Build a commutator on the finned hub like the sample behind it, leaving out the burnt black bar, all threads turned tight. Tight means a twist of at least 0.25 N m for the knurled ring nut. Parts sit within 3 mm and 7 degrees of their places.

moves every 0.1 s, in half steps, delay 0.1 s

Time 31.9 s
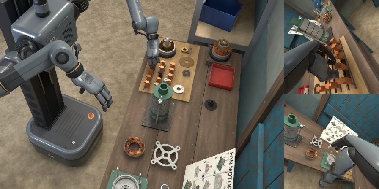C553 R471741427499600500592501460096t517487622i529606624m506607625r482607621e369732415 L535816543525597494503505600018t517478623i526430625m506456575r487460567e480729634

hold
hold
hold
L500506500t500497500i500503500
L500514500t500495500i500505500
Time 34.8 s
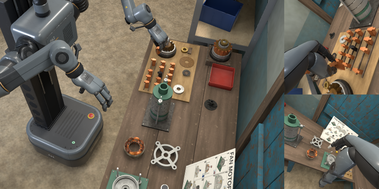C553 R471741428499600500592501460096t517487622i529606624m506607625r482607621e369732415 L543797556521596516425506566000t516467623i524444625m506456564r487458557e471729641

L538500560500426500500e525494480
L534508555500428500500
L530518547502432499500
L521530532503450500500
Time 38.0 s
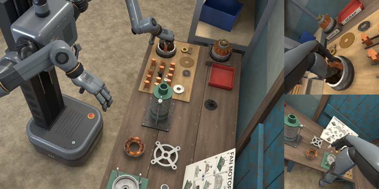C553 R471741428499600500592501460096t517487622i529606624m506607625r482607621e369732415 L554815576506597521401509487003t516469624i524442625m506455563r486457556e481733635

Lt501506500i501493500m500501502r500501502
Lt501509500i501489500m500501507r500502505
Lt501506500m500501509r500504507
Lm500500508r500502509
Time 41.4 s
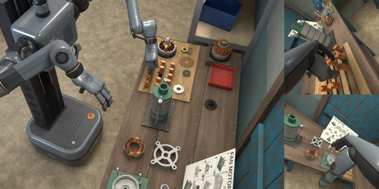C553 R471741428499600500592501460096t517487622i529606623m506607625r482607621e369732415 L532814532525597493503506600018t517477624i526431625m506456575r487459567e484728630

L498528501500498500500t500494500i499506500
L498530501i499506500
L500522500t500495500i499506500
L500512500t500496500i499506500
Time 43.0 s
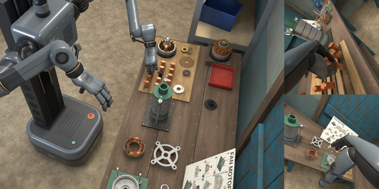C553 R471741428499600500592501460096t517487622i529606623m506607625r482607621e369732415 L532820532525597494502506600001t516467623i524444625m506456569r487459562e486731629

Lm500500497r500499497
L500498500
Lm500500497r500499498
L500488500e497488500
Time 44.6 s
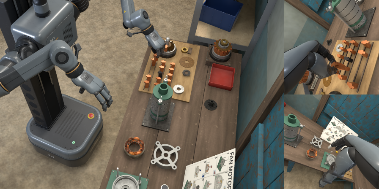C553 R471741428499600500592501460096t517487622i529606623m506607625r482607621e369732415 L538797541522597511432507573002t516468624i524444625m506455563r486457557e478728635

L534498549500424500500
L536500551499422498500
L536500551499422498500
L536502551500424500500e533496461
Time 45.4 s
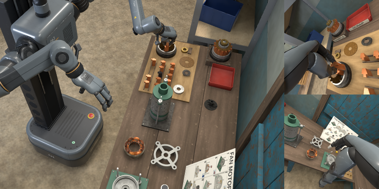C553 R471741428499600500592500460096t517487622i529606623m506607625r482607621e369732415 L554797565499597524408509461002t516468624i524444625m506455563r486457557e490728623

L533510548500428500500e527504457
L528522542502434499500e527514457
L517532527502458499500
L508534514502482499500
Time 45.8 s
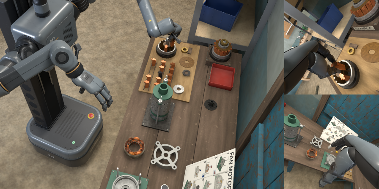C553 R471741428499600500592500460096t517487622i529606623m506607625r482607621e369732415 L560799574489597520437509423002t516468624i524444625m506455563r486457557e496729614

L501520504
L498506501
hold
hold
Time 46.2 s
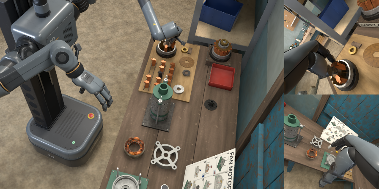C553 R471741428499600500592501460096t517487622i529606623m506607625r482607621e369732415 L561805576487597519449510415002t516468624i524444625m506455563r486457557e497732612

L502502499498502504500
L503506497498504507500
L502512499
L498516501
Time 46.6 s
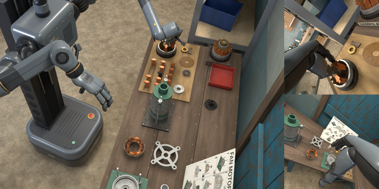C553 R471741428499600500592501460096t517487622i529606623m506607625r482607621e369732415 L562805576485597519448508415002t516468624i524444625m506455563r486457557e498732612

L494516505
L492514509
L493514508
L498516504
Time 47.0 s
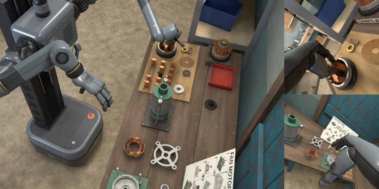C553 R471741428499600500592501460096t517487622i529606624m506607625r482607621e369732415 L561809577484597519447508416002t516468624i524444625m506455563r486457557e498733613

L500518500t504489497
L500518500
L500516500
L500512500
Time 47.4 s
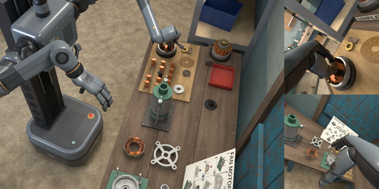C553 R471741427499600500592501460096t517487622i529606623m506607625r482607621e369732415 L561813578484597519447508416002t516468624i524444625m506455563r486457557e498735612

hold
hold
hold
Lt502492498i499508497
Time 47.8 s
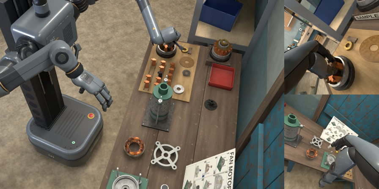C553 R471741428499600500592501460096t517487622i529606623m506607625r482607621e369732415 L561814578484597519447508416001t516468624i524444625m506455563r486457557e498735612

Lt501497499i500503499
Lt500501500i500499500
Lt500501500i500499500
Lt500502500i500498500
Lt500502500i500498500
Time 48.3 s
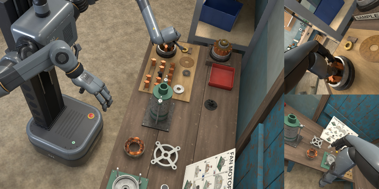C553 R471741428499600500592501460096t517487622i529606624m506607625r482607621e369732415 L560814578484597519447508416004t516469624i524443625m506455563r486457557e498735612

Lt501505500i501493500m500500502r500501501
Lt501510500i501488500m500501506r500501505
Lt501507500m500502507
Lt500504500m500501507r500501505
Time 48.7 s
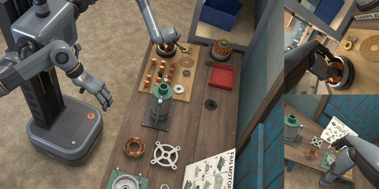C553 R471741428499600500592501460096t517487622i529606624m506607625r482607621e369732415 L561814578484597519447508416014t517476624i525434625m506456567r487458560e498736612

Lm500500506r500501505
Lr500501505
hold
hold
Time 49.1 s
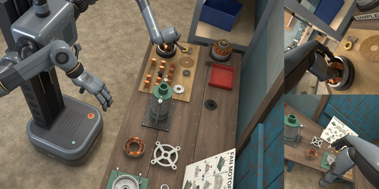C553 R471741428499600500592501460096t517487622i529606624m506607625r482607621e369732415 L561814578484597519447508416018t517477624i526430625m506457574r487460566e498736612

Lt499500499m500500501
L500498500
L500494500
L500480500
L497462497500498500500
L492446486497488497500e494476499
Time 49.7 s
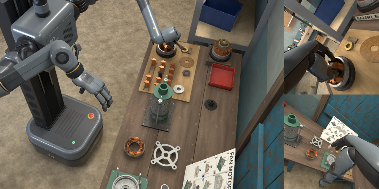C553 R471741428499600500592501460096t517487622i529606624m506607625r482607621e369732415 L561812578484597519447508416018t517477623i526430625m506457575r487460567e498735612

L485440471492478493500t500500501e498474491
L475456446490470490500e505484481
L466480422490466488500e516496462
L462506415490460485500e519504454
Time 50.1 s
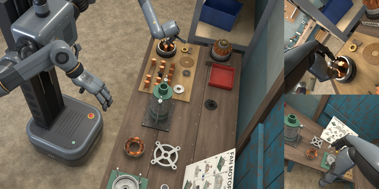C553 R471741428499600500592501460096t517487622i529606623m506607625r482607621e369732415 L557801571486598512460505408018t516477624i526430625m506457575r487460567e498731611

L463524419490458485500e519500447
L470544437490462485500e517502451
L479554458493468485500e512512464
L489550480497480493500
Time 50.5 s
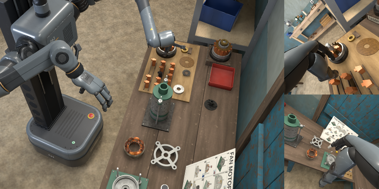C553 R471741427499600500592501460096t517487622i529606623m506607625r482607621e369731415 L550806554496600502489502401018t516477624i526430625m506457575r487460567e501731600

L498538494499492498500
L500520500
hold
hold
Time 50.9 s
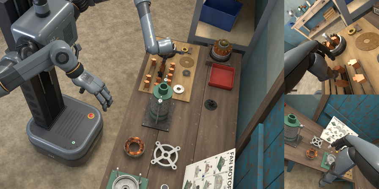C553 R471741428499600500592501460096t517487622i529606623m506607625r482607621e369732415 L549815551500600500498500400018t516477624i526430625m506457575r487460567e503734597

hold
L500516500500502500500t501496500i500504500
L497530500t500494500i499507500
L497530500
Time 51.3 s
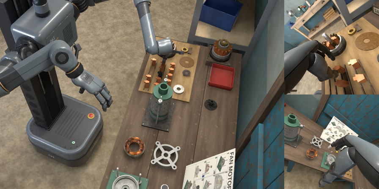C553 R471741428499600500592501460096t517487622i529606623m506607625r482607621e369732415 L548816551500600500498500400017t516477624i526430625m506457575r487460567e503735597

L499522498t500495500i499507500
L500512500t500495500i499507500
Lt500495500i499507500
Lt500495499i499507499
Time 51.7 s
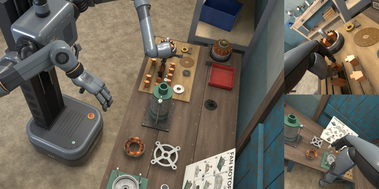C553 R471741428499600500592501460096t517487622i529606623m506607625r482607621e369732415 L548821551499600500497500400006t517470624i525439626m506457575r487460567e504737596

Lt501498499i500504498
Lt501494498i499507497m500500499r500500499
Lt502490497i499510496m500500497r500500497
hold
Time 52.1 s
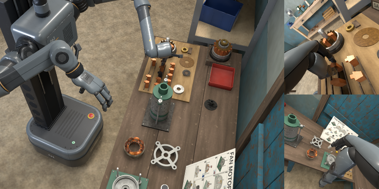C553 R471741428499600500592501460096t517487622i529606623m506607625r482607621e369732415 L548821551499600500497500400003t516469624i524442625m506457575r487460567e504737596

Lm500500497r500500497
L500496500m500500497r500500497
L500478500m500500497r500500497
L500456500500502500500
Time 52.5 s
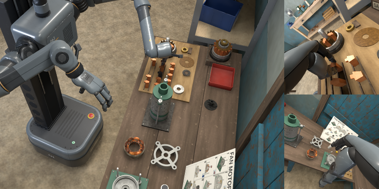C553 R471741428499600500592501460096t517487622i529606624m506607625r482607621e369732415 L548821551499600500497500400002t516468623i524443625m506456571r487459563e504737596

L498430501500504500500m500500497r500500497
L498412501500512500500e485456520
L502408509500536500500e478450536
L505418519500560500500m500500497r500499498
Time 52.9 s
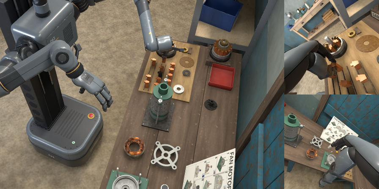C553 R471741428499600500592501460096t517487622i529606623m506607625r482607621e369732415 L548807551500600500493500400002t516468623i524443625m506456568r487459559e502731599

L509438531500572500500
L514458543500574500500
L519478556500574500500m500499498r500499499
L523492567500572500500
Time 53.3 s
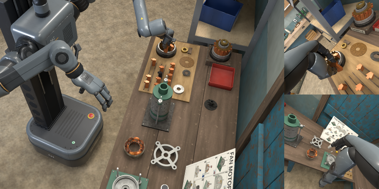C553 R471741428499600500592501460096t517487622i529606624m506607625r482607621e369732415 L551793557500600500446500416002t516468623i524443625m506456565r487459558e494724615

L526500577500572500500
L528500583500574500500
L529500587500576500500
L528500586500576500500
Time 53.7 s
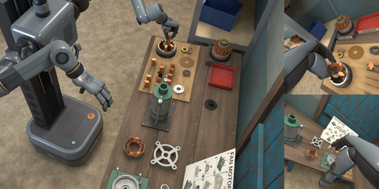C553 R471741428499600500592501460096t517487622i529606624m506607625r482607621e369732415 L556792573500600501410501457003t516468623i524443625m506455564r487458557e478727635

L524506575497574500500
L520516561497570500500
L515534542499562498500
L511552527500552500500
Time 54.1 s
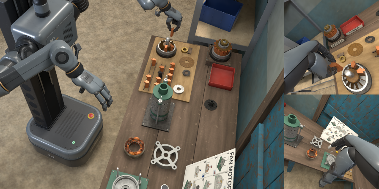C553 R471741428499600500592501460096t517487622i529606624m506607625r482607621e369732415 L561793588500600500400500505003t516468623i524443625m506455564r487458557e464728645

L507554515500532500500
L502540506
L498520501
L499506498500500500500
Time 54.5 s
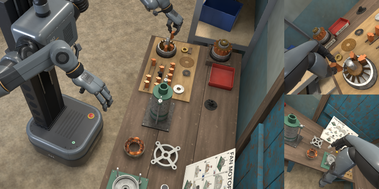C553 R471741428499600500592501460096t517487622i529606623m506607625r482607621e369732415 L564804593501600500407501536003t516468623i524443625m506455564r487458557e465729645

L500500500
hold
hold
L501502502496498498500
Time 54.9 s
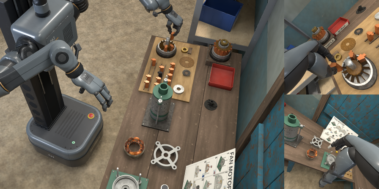C553 R471741428499600500592501460096t517487622i529606623m506607625r482607621e369732415 L564805593501600500407501536003t516468623i524443625m506455564r487458557e465729645

L503506503493498498500
L500512503
L499516498
L494516492
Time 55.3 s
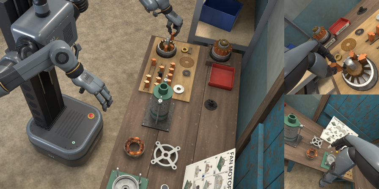C553 R471741428499600500592501460096t517487622i529606624m506607625r482607621e369732415 L564806593501600497406502535003t516468623i524443625m506455564r487458557e465729645

L492514491
L494514492
L496514495
L497518500
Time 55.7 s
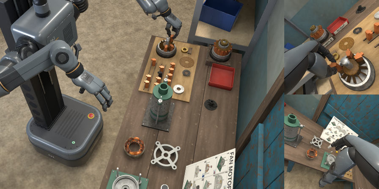C553 R471741428499600500592501460096t517487622i529606624m506607625r482607621e369732415 L563810592502600497406503535003t516468623i524443625m506455564r487458557e466730644

L498520501
L500516500
L500510500
hold
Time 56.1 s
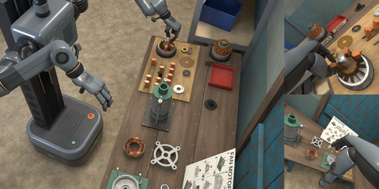C553 R471741428499600500592501460096t517487622i529606623m506607625r482607621e369732415 L562814592501600497406502535003t516468623i524443625m506455564r487458557e467730644

Lt503490498r500499499
hold
L501502502
Lt502493498i499507498
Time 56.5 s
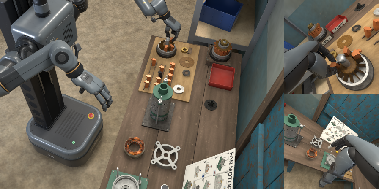C553 R471741428499600500592501460096t517487622i529606623m506607625r482607621e369732415 L562814592502600497406503535002t516468623i524443625m506455564r486457556e467730644

Lt501498499i500503499
Lt500501500i500499500
L500500500t500502500
L500500500t500502500i500498500
Lt500503500i500498500
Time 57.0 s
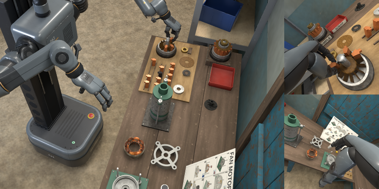C553 R471741428499600500592501460096t517487622i529606623m506607625r482607621e369732415 L563814592501600497406502535005t516469624i525441625m506455564r486457556e467730644

Lt500505500i501493500m500500502r500501502
Lt501508500i501490500m500501506r500501505
Lt501505500m500500506
Lm500500506r500501505
